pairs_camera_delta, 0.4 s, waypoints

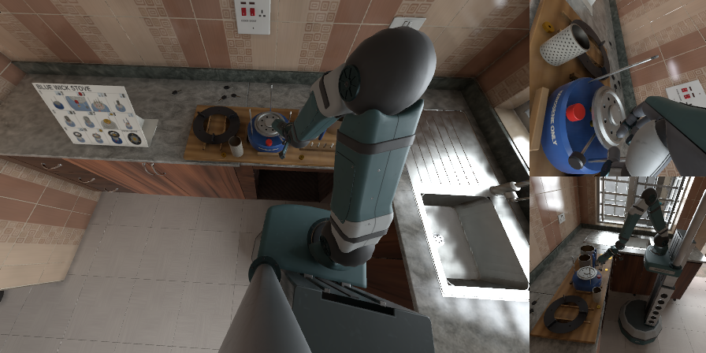R 82 -198 803, 26 3 97, -65 -73 20, 8, tips 17 30 106, 18 64 108, 6 43 74. Base. Head 12 67. Camera 831, 0 -39 -92

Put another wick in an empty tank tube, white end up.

position x=+74 y=+51 z=+10 rotation rx=-7.4 ry=-2.6 rz=+25.9 grip=+1 thumb thumb_x=+0 thumb_y=+0 thumb_z=+0 index index_x=+0 index_y=+0 index_z=+0 middle middle_x=+0 middle_y=+0 middle_z=-1 | base forward=+0 left=+0 turn_left=+0.0
